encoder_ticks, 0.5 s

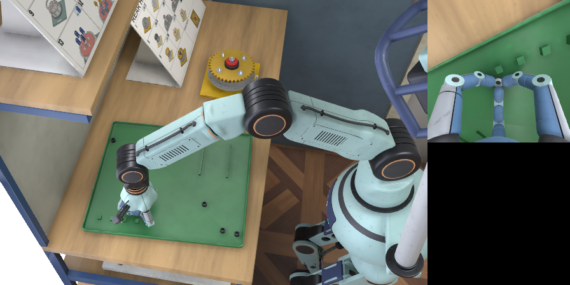R joints -15 47 69 -3 56 68, 586 165 7, 0 -1 -100, 63 -78 1, 13, tips 0 -15 132, 13 7 132, -12 7 133. Torso joints 274. Base. Camera 290 795 1255, 9 -59 -81, -98 -17 1
1872,2587,2838,2012,2684,2821,13,0,-15,132,13,7,132,-12,7,133,274,0,0,2048

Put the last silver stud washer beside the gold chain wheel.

1970,2436,2935,2036,2733,2779,0,0,-12,130,8,5,129,-7,4,129,274,0,0,2048
